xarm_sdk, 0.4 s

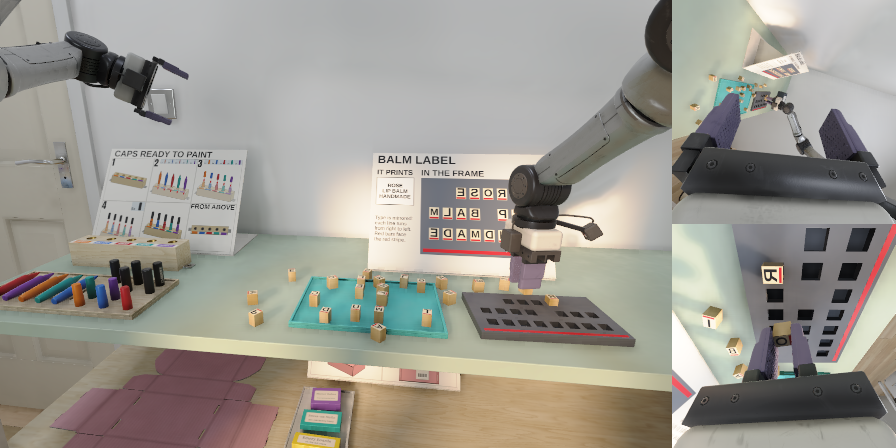R 293 -400 867, 0 0 -100, -88 -47 0, 19. L 224 327 1194, 62 -66 -42, 27 -32 91, 94. Base. Camera -434 -331 1151, 89 38 -27, 39 -92 0
right.set_servo_cartesian([293.4, -400.4, 866.6, 180.0, 0.2, -61.7])
right.set_gripper_position(170)
left.set_servo_cartesian([223.7, 327.1, 1194.2, 114.9, -1.3, 42.5])
left.set_gripper_position(850)
base.move(0.0, 0.0, 0.0)

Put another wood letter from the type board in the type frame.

right.set_servo_cartesian([312.2, -424.5, 857.8, 180.4, 0.2, -72.5])
right.set_gripper_position(89)
left.set_servo_cartesian([223.6, 327.4, 1194.2, 115.0, -1.3, 42.5])
base.move(-0.3, 0.1, 0.0)
